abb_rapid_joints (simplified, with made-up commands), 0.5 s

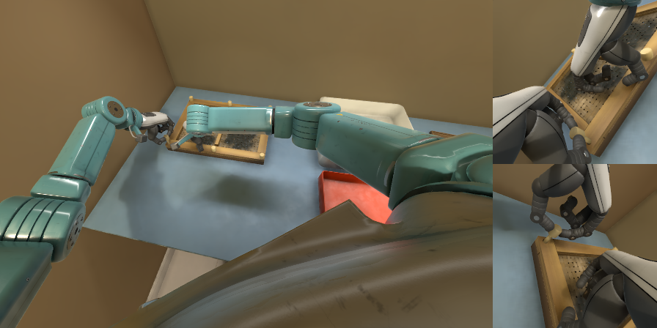R joints 65 15 -79 73 28 -63 63, 590 -53 27, 0 0 -100, 100 7 0, 20, tips 17 22 107, 17 72 108, 6 44 75. L joints 62 1 -38 42 50 -59 -33, 635 39 56, 0 0 -100, -63 78 0, 4, tips 19 -33 107, 18 -59 110, 6 -45 63. Torso joints 338. Base. Head -26 57. Camera 119 -30 560, 49 -23 -84, -44 -90 0
T_ROB_R: MoveAbsJ [64.9,14.9,-79.2,72.9,28.1,-63.2,62.8], v10, fine, tool0;
T_ROB_R: g_MoveTo 20.4;
T_ROB_R: Set_thumb [16.9,22.5,106.7];
T_ROB_R: Set_index [16.6,72.2,107.6];
T_ROB_R: Set_middle [6.1,43.5,74.6];
T_ROB_L: MoveAbsJ [62.1,0.8,-37.7,41.9,50.0,-59.1,-32.8], v10, fine, tool0;
T_ROB_L: g_MoveTo 3.9;
T_ROB_L: Set_thumb [18.6,-32.9,106.8];
T_ROB_L: Set_index [17.9,-58.9,109.7];
T_ROB_L: Set_middle [6.2,-44.7,62.6];
Set_torso [338.1];
Set_base [0.0,0.0,0.0];
Set_head [-25.8,57.3];

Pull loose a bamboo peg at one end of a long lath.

T_ROB_R: MoveAbsJ [64.3,15.0,-79.5,72.6,27.3,-62.6,63.2], v20, fine, tool0;
T_ROB_R: g_MoveTo 24.5;
T_ROB_R: Set_thumb [16.8,18.4,108.6];
T_ROB_R: Set_index [16.4,72.4,107.6];
T_ROB_R: Set_middle [6.1,43.7,74.1];
T_ROB_L: MoveAbsJ [61.8,1.2,-37.8,43.0,49.9,-59.7,-32.3], v10, fine, tool0;
T_ROB_L: g_MoveTo 0.0;
T_ROB_L: Set_thumb [19.8,-51.4,95.0];
T_ROB_L: Set_index [22.9,-38.6,94.4];
T_ROB_L: Set_middle [6.2,-44.8,62.6];
Set_base [0.0,-0.1,0.0];
